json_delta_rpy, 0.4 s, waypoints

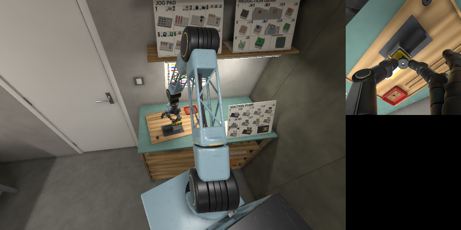R 664 -153 1032, 0 1 -100, 85 53 0, 20, tips 0 -24 175, 30 94 176, 0 20 178, -30 102 174. Camera 11 169 1916, 59 -29 -75, -44 -90 0

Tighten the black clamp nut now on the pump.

{"arm": {"position": {"x": 0.0, "y": -1.1, "z": 0.6}, "rotation": {"roll": -0.8, "pitch": 0.1, "yaw": -53.5}, "grip": 0.04, "thumb": {"thumb_x": 0.0, "thumb_y": 9.7, "thumb_z": -3.4}, "index": {"index_x": 0.0, "index_y": 0.1, "index_z": -0.1}, "middle": {"middle_x": 0.0, "middle_y": -16.2, "middle_z": -6.6}, "ring": {"ring_x": 0.0, "ring_y": -3.0, "ring_z": 1.5}}}
